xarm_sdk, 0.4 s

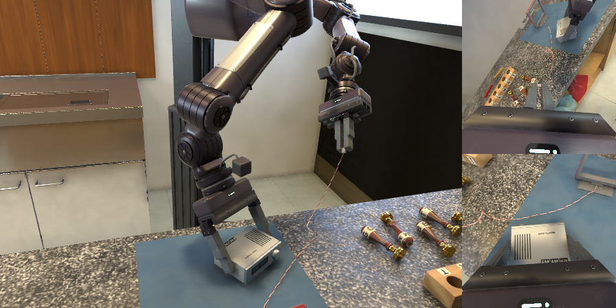R 411 -594 23, 59 -13 -80, -23 -97 0, 100. L 499 -314 147, 28 -73 -62, -82 15 -55, 7. Camera 618 -1064 450, -43 80 -42, 88 48 3
right.set_servo_cartesian([411.1, -594.4, 23.3, -179.7, -37.1, -13.3])
right.set_gripper_position(771)
left.set_servo_cartesian([499.4, -313.5, 146.9, -138.2, -34.0, -127.0])
left.set_gripper_position(54)

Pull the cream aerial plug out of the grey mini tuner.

right.set_servo_cartesian([411.4, -594.6, 23.0, -180.0, -37.5, -13.1])
right.set_gripper_position(848)
left.set_servo_cartesian([499.4, -313.7, 146.9, -138.2, -34.0, -127.0])
left.set_gripper_position(3)
